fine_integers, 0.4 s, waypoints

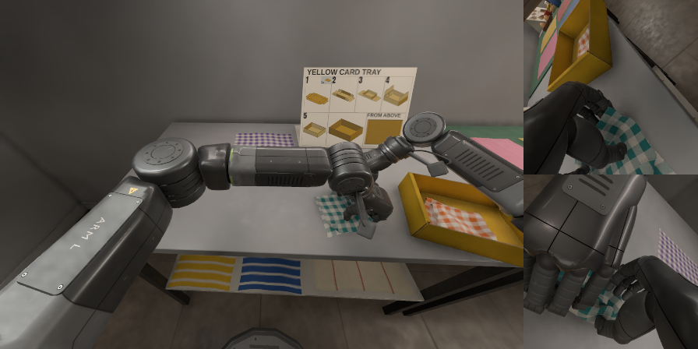R 515 -245 872, 0 0 -100, 0 100 0, 40, tips 15 20 124, 21 74 126, 4 75 125, -12 74 122, -28 76 109. L 429 -243 867, 20 1 -98, -1 100 0, 39, tips 15 -19 125, 21 -74 125, 4 -74 125, -13 -75 121, -28 -77 109. Base. Head 2 34. Camera 165 0 1269, 72 3 -69, 4 -100 -1
51479,-24509,87216,-12,31380,-53,3992,1498,1953,12420,2105,7434,12554,383,7455,12499,-1234,7421,12197,-2768,7634,10907,42865,-24265,86729,-78,29402,81,3947,1505,-1940,12454,2081,-7396,12539,435,-7378,12503,-1263,-7478,12118,-2792,-7665,10948,0,0,0,364,5943

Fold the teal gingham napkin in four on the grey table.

51466,-24382,88801,-16,31383,-58,3978,1485,1967,12420,2109,7427,12557,379,7462,12495,-1254,7367,12183,-2759,7642,10904,42785,-23782,90126,-75,29336,106,3930,1502,-1890,12413,2084,-7388,12542,439,-7370,12507,-1268,-7484,12114,-2811,-7613,10970,0,-3,0,335,5944
